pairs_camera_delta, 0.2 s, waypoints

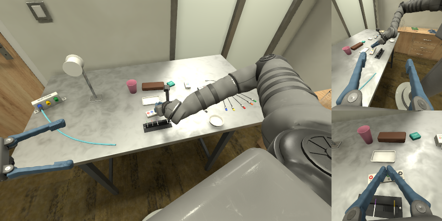R -37 -29 782, -32 -14 94, 92 -30 26, 1. L -293 93 411, 81 -18 56, 48 75 -46, 124. Camera 625, 0 -66 -75

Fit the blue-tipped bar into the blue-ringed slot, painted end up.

R: position x=-1 y=-1 z=-2 rotation rx=-0.3 ry=-2.1 rz=-3.2 grip=-1 | L: position x=+0 y=+0 z=+0
